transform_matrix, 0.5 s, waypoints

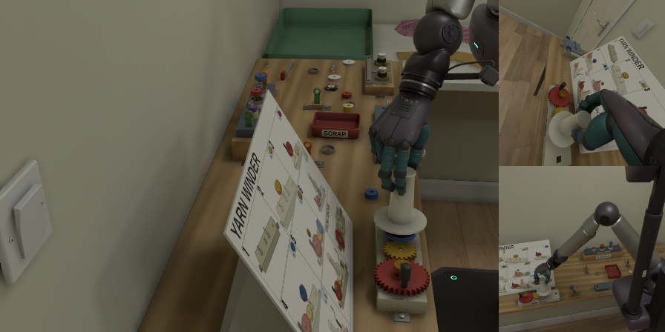R 320 516 142, -1 1 -100, 51 86 0, 28, tips 16 25 124, 24 69 125, 6 68 125, -10 43 56, -22 42 51. Base. Camera 407 1445 673, 15 -86 -48, -99 -15 -3
matrix: -0.863 0.505 -0.008 0.320 0.505 0.863 0.006 0.516 0.009 0.001 -1.000 0.142; gripper: 0.028; thumb: 0.016 0.025 0.124; index: 0.024 0.069 0.125; middle: 0.006 0.068 0.125; ring: -0.010 0.043 0.056; little: -0.022 0.042 0.051
base: 0.000 0.000 0.000

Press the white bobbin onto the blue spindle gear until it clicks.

matrix: -0.863 0.505 -0.008 0.320 0.505 0.863 0.006 0.516 0.010 0.001 -1.000 0.130; gripper: 0.013; thumb: 0.021 0.065 0.106; index: 0.021 0.047 0.118; middle: 0.005 0.049 0.117; little: -0.021 0.042 0.052
